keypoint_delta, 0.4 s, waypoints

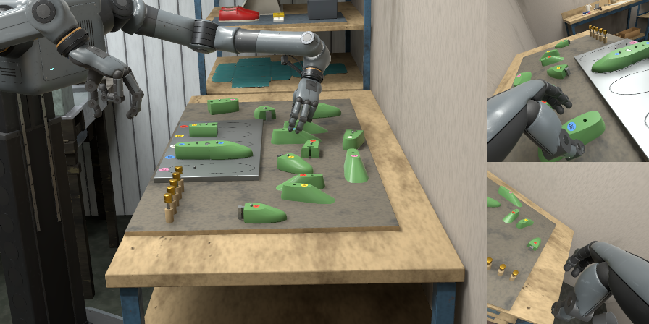R -267 345 1353, 1 100 0, 98 -1 -20, 55, tips 17 10 124, 27 82 125, 6 82 124, -13 40 66. L 120 568 1982, -35 94 -1, -3 0 100, 59, tips 17 -9 124, 27 -84 125, 6 -85 125, -13 -40 67. Base. Camera 634, -1 32 95, 100 4 0

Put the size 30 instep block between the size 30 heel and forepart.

R501500499504501501496501502t500500500i500500500m500500500r500500500 L499528500503500489501500511t500494500i500504500m500507500r500500499 B500500500
